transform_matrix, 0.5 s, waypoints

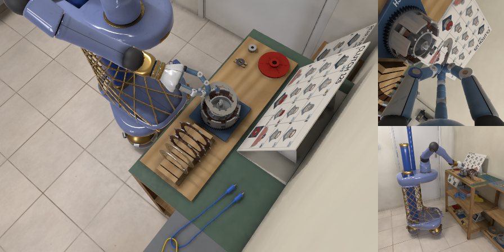R 542 -108 968, 87 35 -35, 33 13 94, 0, tips 0 -7 146, 6 4 146, -6 5 146. Base. Camera 858 -518 1838, -29 29 -91, 78 63 -5
matrix: -0.374 0.330 0.867 0.542 0.927 0.126 0.352 -0.108 0.007 0.936 -0.353 0.968; gripper: 0.000; thumb: 0.000 -0.007 0.146; index: 0.006 0.004 0.146; middle: -0.006 0.005 0.146
base: 0.000 0.000 0.000

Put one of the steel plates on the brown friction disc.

matrix: -0.384 0.330 0.863 0.543 0.923 0.130 0.361 -0.104 0.007 0.935 -0.354 0.951; gripper: 0.011; thumb: 0.000 0.012 0.134; index: -0.007 -0.012 0.134; middle: 0.006 -0.014 0.133
